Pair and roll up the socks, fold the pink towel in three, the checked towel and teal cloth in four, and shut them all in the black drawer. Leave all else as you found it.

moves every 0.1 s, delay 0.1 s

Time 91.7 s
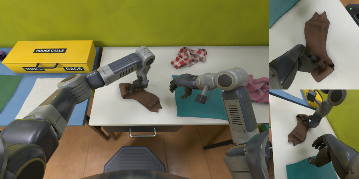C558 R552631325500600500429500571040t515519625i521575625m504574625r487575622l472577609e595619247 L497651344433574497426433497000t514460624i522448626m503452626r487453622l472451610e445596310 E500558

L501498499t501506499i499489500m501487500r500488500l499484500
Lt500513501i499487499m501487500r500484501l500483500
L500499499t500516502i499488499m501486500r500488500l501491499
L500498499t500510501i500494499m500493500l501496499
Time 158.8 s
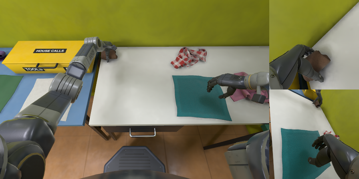C558 R598631325500600500429500571040t515519625i521575625m504574625r487575622l472577609e605610240 L457653418502599512480512403094t515508624i521398626m504399626r487398622l473403606e438595310 E500558

hold
L500499498
hold
L501499499
hold
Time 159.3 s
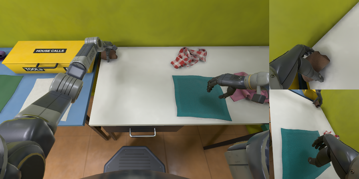C558 R598631325500600500429500571040t515519625i521575625m504574625r487575622l472577609e605610240 L457653417502599512480512403094t515508624i521398626m504399626r487398621l473402606e438595310 E500558

hold
L500499498
hold
L501499498
hold
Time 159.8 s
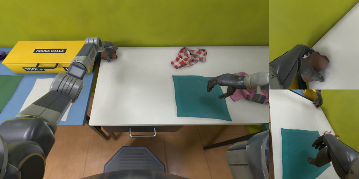C558 R598631325500600500429500571040t515519625i521575625m504574625r487575622l472577609e605610240 L458653417502599512480512403094t515508624i521398626m504399626r487398621l473402606e438595310 E500558

hold
L500499498
L501499498
hold
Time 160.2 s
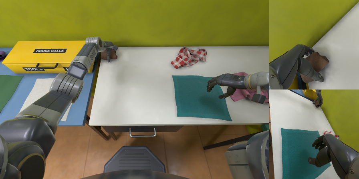C558 R598631325500600500429500571040t515519625i521575625m504574625r487575622l472577609e605610240 L458653417502599512480512403094t515508624i521398626m504399626r487398621l473402606e438595310 E500558

L501499499
hold
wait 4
L499498498
hold
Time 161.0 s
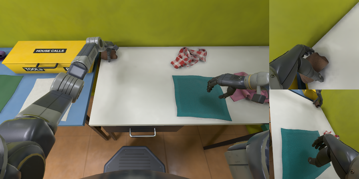C558 R598631325500600500429500571040t515519625i521575625m504574625r487575622l472577609e605610240 L459653418502599512480512403094t515508624i521398626m504399626r487398621l473402606e439595310 E500558

hold
hold
L499492498
L499483497
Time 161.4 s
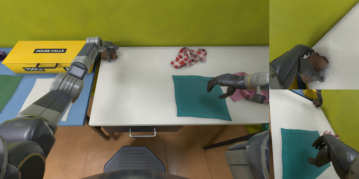C558 R598631325500600500429500571040t515519625i521575625m504574625r487575622l472577609e605610240 L459652417502599512480512403094t515508624i521398626m504399626r487398621l473402606e438595310 E500558

L499474496
L500469495
L499470494
L499474493499500500500e491496501
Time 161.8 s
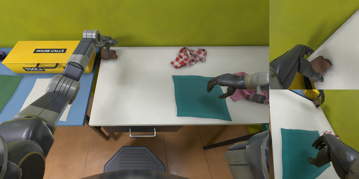C558 R598631325500600500429500571040t515519625i521575625m504574625r487575622l472577609e605610240 L459639416502599512480513403094t515508624i521398626m504399626r487398621l473402606e434596308 E500558

L499478491498501500500
L499480488498501500500
L498482483497501500500
L498482480497501501500
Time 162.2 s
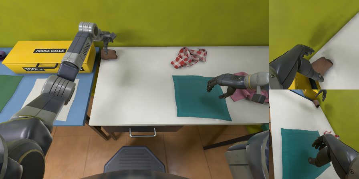C558 R598631325500600500429500571040t515519625i521575625m504574625r487575622l472577609e605610240 L458631411502600509479509403094t515508624i521398626m504399626r487398621l473402606e430597307 E500558

L497482476498501501500
L497484472497502500500
L496487468497502500500
L496488465497501500500
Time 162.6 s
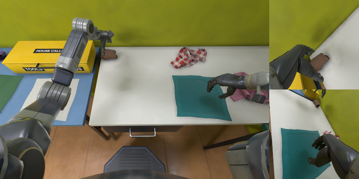C558 R598631325500600500429500571040t515519625i521575625m504574625r487575622l472577609e605610240 L457624399501600506476506403094t515508624i521398626m504399626r487398621l473402606e425602302 E500558

L496490462497501501500
L495491460497501501500e488513484
L495494461497501500500e489512484
L496497465497501500500
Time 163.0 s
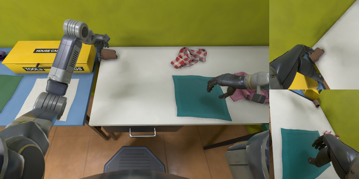C558 R598631325500600500429500571040t515519625i521575625m504574625r487575622l472577609e606610240 L455620383500600502475502403094t515508624i521398626m504399626r487398621l473402606e420608295 E500558

L497499473
L498499482
L498499491
L499500497499501500500
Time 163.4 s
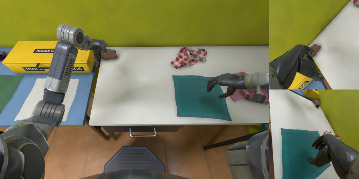C558 R598631325500600500429500571040t515519625i521575625m504574625r487575622l472577609e606610241 L454619374500600501475501403094t515508624i521398626m504399626r487398621l473402606e419611291 E500558

hold
hold
hold
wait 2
L500500500
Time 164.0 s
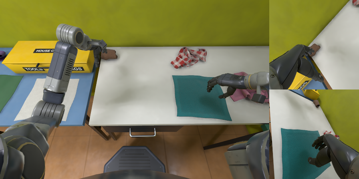C558 R598631325500600500429500571040t515519625i521575625m504574625r487575622l472577609e606610240 L454620374500600500474500403094t515508624i521398626m504399626r487398621l473402606e419611291 E500558

hold
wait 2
E492499
E468495
E436489
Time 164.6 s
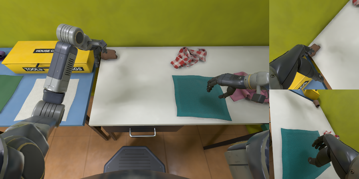C558 R598631325500600500429500570040t515519625i521575625m504574625r487575622l472577609e605610241 L454620374500600500475500403094t515508624i521398626m504399626r487398621l473402606e419611290 E500558

E407484
E393481
E398482
E423487
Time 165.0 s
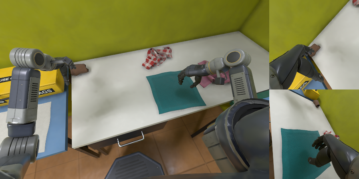C555 R562632352500600500410500543040t515519625i521575625m504574625r487575622l472577609e597611275 L410621351500600500508500400094t515508624i521398626m504399626r487398621l473402606e404612260 E480555

hold
hold
hold
hold
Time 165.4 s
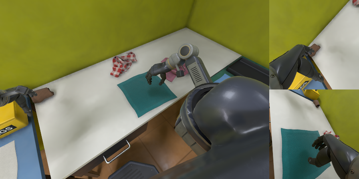C552 R528633364500600500402500518040t515519625i521575625m504574625r487575622l472577609e582612298 L382622323500600500534500406094t515508624i521398626m504399626r487398621l473402606e400613234 E465552

hold
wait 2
R504498503500503500500t500503500i500499500r500496500l500496500
R509497507500507500500t501511498i499496499m500498499
R515496512500512500500t500503500i500497500m500496500
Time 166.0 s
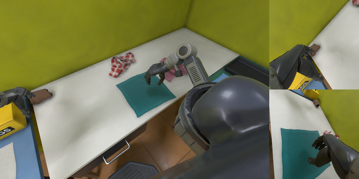C552 R528632364500600500402500519039t515520625i521574625m504574625r487574622l472576609e582612299 L381622322500600500534500406094t515508624i521398626m504399626r487398621l473402606e400613233 E465552

R519496516500516500500t500508499i500496500m500498500
R520495517501517500500t501515496i500492499m500496499e505496498
R520495517501517500500t500497500i500499500m500499500
R519495516500518500500
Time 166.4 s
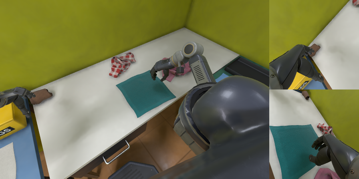C552 R536631371500600500408500540023t515531623i521568625m504571625r487571622l472573609e583611298 L381622322500600500534500406094t515508624i521398626m504399626r487398621l473402606e400613233 E465552

R518496515500518499500
R517496515501517499500
R517497514501517500500
R516497513500518500500
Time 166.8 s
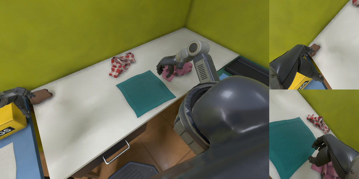C552 R545629379501600500424500565032t515523624i521570625m504570625r487571622l472573609e584610298 L381622322500600500534500406094t515508624i521398626m504399626r487398621l473402606e400613233 E465552

R515498513500518500500
R513498512501517500500e502498501
R513499511501517500500
R513499511500517499500
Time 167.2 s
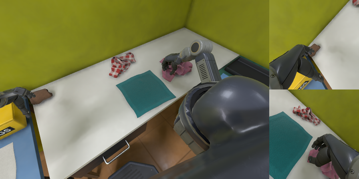C552 R551629385500600500444500583032t515523624i521570625m504570625r487571622l472573609e585610298 L381622322500600500534500406094t515508624i521398626m504399626r487398621l473402606e400613233 E465552

R512499511500517500500
R511499510501518500500
R511499509501517500500
R509499507500515499500
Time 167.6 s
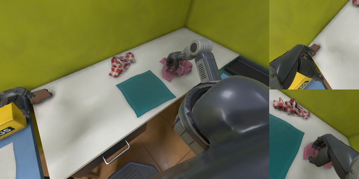C552 R557629390500600500468500595032t515523624i521570625m504570625r487571622l472573609e584610299 L381621322500600500534500406094t515508624i521398626m504399626r487398621l473402606e400613233 E465552

R507499506500513499500
R505499504500510500500
R503499502500507500500
R502499500
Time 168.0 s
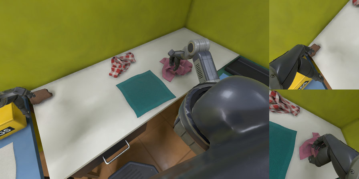C552 R560629393500600500485501599032t515523624i521570625m504570625r487571622l472573609e583610300 L381621322500600500534500406094t515508624i521398626m504399626r487398621l473402606e400613233 E465552

hold
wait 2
R499499499
R498499498
R496499498 B501499498
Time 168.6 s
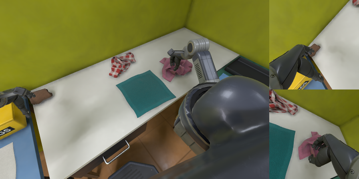C552 R560629394501600499487501599032t515523624i521570625m504570625r487571622l472573609e583610300 L381621322500600500534500406094t515508624i521398626m504399626r487398621l473402606e400613233 E465552

R495499498 B501498497
R494499498500499500500e501499500 B501497496
R493500497e501499500 B501496496
R493499497501499500500 B502496495
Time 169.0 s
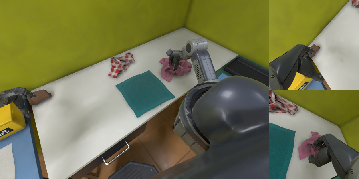C552 R558629393501600499487501599032t515523624i521570625m504570625r487571622l472573609e583610300 L381622322500600500534500406094t515508624i521398626m504399626r487398621l473402606e400613233 E465552

R491499497 B502495495
R489499496500498500500 B503495494
R488499496 B503494493
R487499496500498500500 B503493491
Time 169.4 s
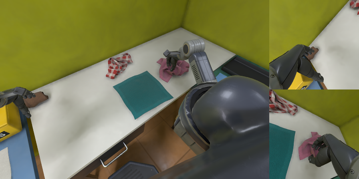C552 R554629392501600500485500599032t515523624i521570625m504570625r487571622l472573609e582611300 L381622322500600500534500406094t515508624i521398626m504399626r487398621l473402606e400613233 E465552

R486499495500498500500 B503492491
R486500494500498500500 B503492491
R484500494500498500500 B504492490
R482499494500498500500 B504491489
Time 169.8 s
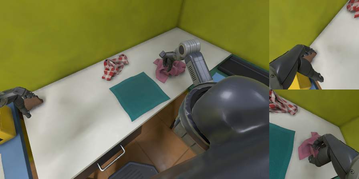C552 R547629390501600500482500598032t515523624i521570625m504570625r487571622l472573609e580612301 L381621322500600500534500406094t515508624i521398626m504399626r487398621l473402606e400613234 E465552

R481499493500498500500 B504491488
R481499493500498500500e498500503 B504490488
R480499492500497500500 B505489487
R478499492500497500500 B505489486
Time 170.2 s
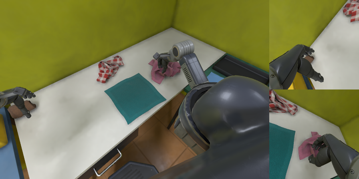C552 R539629388501600500479500598032t515523624i521570625m504570625r487571622l472573609e580613303 L381622322500600500534500406094t515508624i521398626m504399626r487398621l473402606e401613235 E465552

R478500492500497501500 B505489485
R477499491500497501500 B505488485
R476499489500497500500 B506487485
R476499489500497500500 B506487485
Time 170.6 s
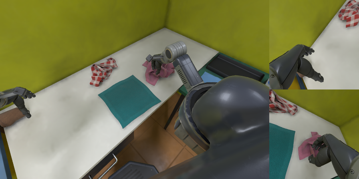C552 R530629385500600500475500597032t515523624i521570625m504570625r487571622l472573609e577614303 L381622322500600500534500406094t515508624i521398626m504399626r487398621l473402606e400613233 E465552

R476499489500497500500e495499506 B506487484
R475500489500496500500e496499507 B506486483
R474499488500496500500e493500507 B506486483
R474499487500497500500e491501507 B506486483
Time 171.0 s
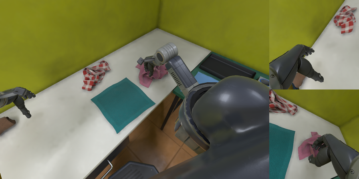C552 R518629380501600500469500595032t515523624i521570625m504570625r487571622l472573609e574615306 L381622322500600500534500406094t515508624i521398626m504399626r487398621l473402606e401613235 E465552

R473499486500497500500e491501507 B506485482
R473500486500496500500e491501508 B507485482
R474500486500496500500e491501508 B507485482
R473499485500496500500e490500509 B507485481
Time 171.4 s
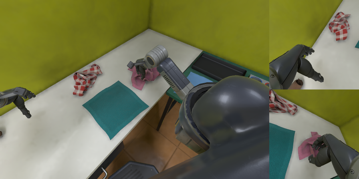C552 R506629375501600500464500593032t515523624i521570625m504570625r487571622l472573609e570615309 L381622322500600500534500406094t515508624i521398626m504399626r487398621l473402606e401613235 E465552

R472499484500496500500e489500509 B507484481
R473499484500496500500e489500509 B507484481
R473499483500496501500e488500509 B506484481
R473499483500496501500e488500509 B506484480
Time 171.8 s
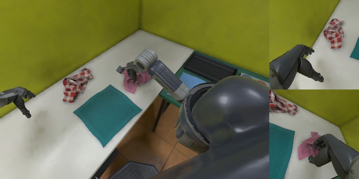C552 R495629369501600500459500591032t515523624i521570625m504570625r487571622l472573609e566615312 L381622322500600500534500406094t515508624i521398626m504399626r487398621l473402606e400613233 E465552

R473499482500496500500e486499510 B507484481
R474499482500496500500e485498510 B507485481
R473500482500496500500e485499510 B507485481
R473500481500496500500e484499510 B507484480
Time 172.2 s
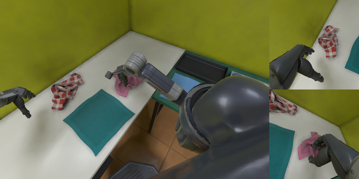C552 R483629362501600500454500589032t515523624i521570625m504570625r487571622l472573609e560615316 L381621322500600500534500406094t515508624i521398626m504399626r487398621l473402606e400613233 E465552

R475499481500496500500e484498509 B507484481
R476499481500496500500e484498508 B507484481
R476500480500496500500e483498508 B507484481
R476500480500497500500e482498508 B507484481
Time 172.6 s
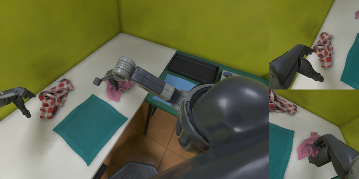C552 R470629352501600500448500585032t515523624i521570625m504570625r487571622l472573609e553614321 L382622322500600500534500406094t515508624i521398626m504399626r487398621l473402606e401613235 E465552

R476499481500497500500e482498508 B506485481
R477499480500496501500e481497507 B506485482
R478499480500496501500 B507485482
R479499480500496500500 B507486482
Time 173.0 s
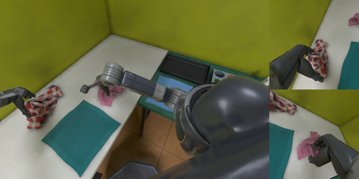C552 R460628344501600500443500582032t515523624i521570625m504570625r487571622l472573609e545613324 L382622322500600500534500406094t515508624i521398626m504399626r487398621l473402606e401613235 E465552

R479500481500497500500 B506486482
R479500481500497500500 B506486483
R481499480500496500500 B506486484
R482499481500497500500e483495504 B506487484
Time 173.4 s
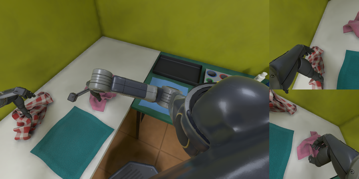C552 R450628336501600500439500579032t515523624i521570625m504570625r487571622l472573609e536612326 L382621322500600500534500406094t515508624i521398626m504399626r487398621l473402606e401613235 E465552

R482500481500497501500e483495504 B505487484
R483500482500497500500 B505488485
R484499482500497500500 B505488486
R485499482500497500500 B505489486
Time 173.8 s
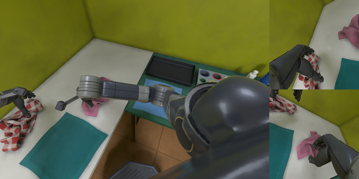C552 R442628328501600500435501576032t515523624i521570625m504570625r487571622l472573609e528610327 L382621322500600500534500406094t515508624i521398626m504399626r487398621l473402606e401613234 E465552

R486500483500497500500 B505489487
R487499484500497501500 B505490487
R487499485500498501500 B505490488
R488499486500498500500 B504491488
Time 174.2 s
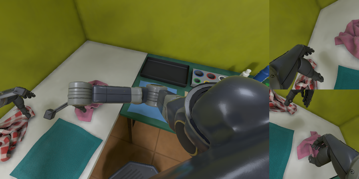C552 R437628322501600500432500574032t515523624i521570625m504570625r487571622l472573609e522610326 L382621322500600500534500406094t515508624i521398626m504399626r487398621l473402606e401613233 E465552

R489499486500498500500 B504491489
R491499486500498500500 B504492490
R491500488500498500500e490495500 B503492491
R492500489 B503493492
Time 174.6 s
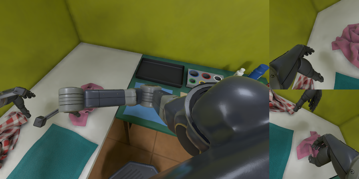C552 R431628316501600500430501572032t515523624i521570625m504570625r487571622l472573609e516609325 L382621322500600500534500406094t515508624i521398626m504399626r487398621l473402606e401613233 E465552

R493499489500498501500 B503493492
R494499490 B503494493
R494500492500499500500 B502495494
R495500493500499500500 B502496495
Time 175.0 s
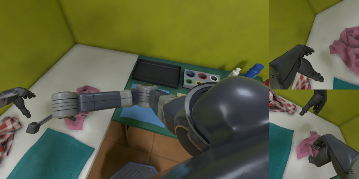C552 R428629312500600500429500570032t515523624i521570625m504570625r487571622l472573609e512608324 L382622322500600500534500406094t515508624i521398626m504399626r487398621l473402606e401613233 E465552

R496499493 B502496495
R497499494500499500500 B501497496
R498499496 B501498497
R499499497 B501498498
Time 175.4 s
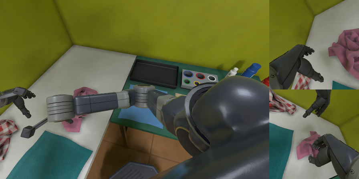C552 R425629309501600500428501569032t515523624i521570625m504570625r487571622l472573609e509607323 L382622322500600500534500406094t515508624i521398626m504399626r487398621l473402606e401613233 E465552

R500500497
hold
R501499499
hold
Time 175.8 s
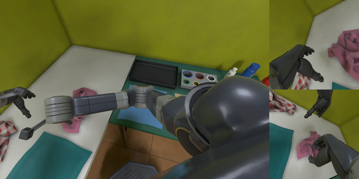C552 R425629308501600500427501569032t515523624i521570625m504570625r487571622l472573609e509607323 L382622322500600500534500406094t515508624i521398626m504399626r487398621l473402606e401613233 E465552

hold
hold
E502500
E518501
E548503
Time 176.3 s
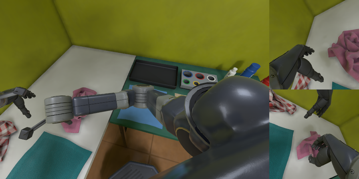C552 R425629309501600500428501569032t515523624i521570625m504570625r487571622l472573609e509607323 L382622323500600500534500406094t515508624i521398626m504399626r487398621l473402606e401613234 E465552

E582505
E610507
E623508
E619508
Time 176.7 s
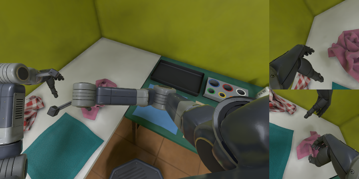C553 R457628330501600500456501590032t515523624i521570625m504570625r487571622l472573609e541607314 L421621358500600500499500400094t515508624i521398626m504399626r487398621l473402606e408613268 E486553

E598507
E564504
hold
hold
